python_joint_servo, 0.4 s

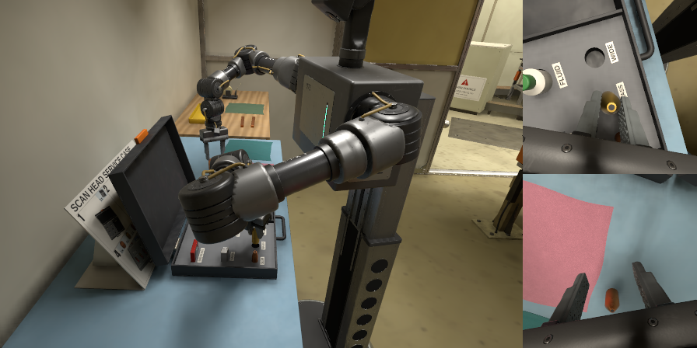R joints 100 72 -122 117 -67 -4 25, 376 -462 114, -1 6 -100, 95 30 0, 58. L joints 77 15 -104 123 -63 -11 61, 295 36 81, -23 -25 -94, -74 68 0, 23. Torso joints 852. Base. Camera 458 786 697, -20 -86 -47, -98 21 3
right.servo_j([1.748, 1.264, -2.125, 2.043, -1.175, -0.073, 0.433])
right.gripper.move(0.058)
left.servo_j([1.345, 0.258, -1.823, 2.155, -1.106, -0.197, 1.067])
left.gripper.move(0.023)
torso.move(0.852)
base.move(0.000, 0.000, 0.000)

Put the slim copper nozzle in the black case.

right.servo_j([1.732, 1.340, -2.127, 1.797, -1.170, -0.044, 0.131])
left.servo_j([1.347, 0.259, -1.822, 2.156, -1.107, -0.194, 1.069])
left.gripper.move(0.000)
torso.move(0.851)
